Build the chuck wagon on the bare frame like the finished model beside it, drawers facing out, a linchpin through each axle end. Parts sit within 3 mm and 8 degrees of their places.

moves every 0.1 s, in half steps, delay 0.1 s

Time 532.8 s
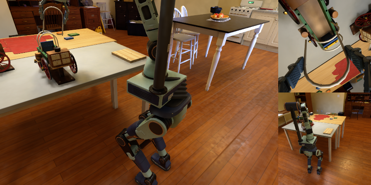C532 R380543504460589524415474454102e492483465

R484580454524482486500
R492574475521484488500
R498558489513488490500
R501536497508494493500
R501516502
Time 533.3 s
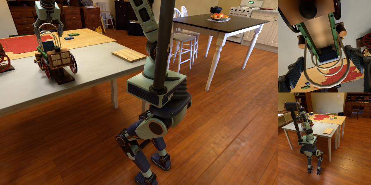C532 R375564491467587538423498436102e484487458

hold
hold
hold
R500504500500498500500
R498510501
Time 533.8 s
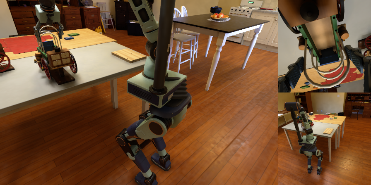C532 R375566491468586539423500436102e484487458

R498518501
R500524500
R500528500
R500528500
R499526498
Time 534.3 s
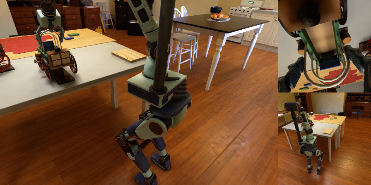C532 R375572491467586538424500435102e483488458

R500526500
R500522500
R500518500
hold
hold
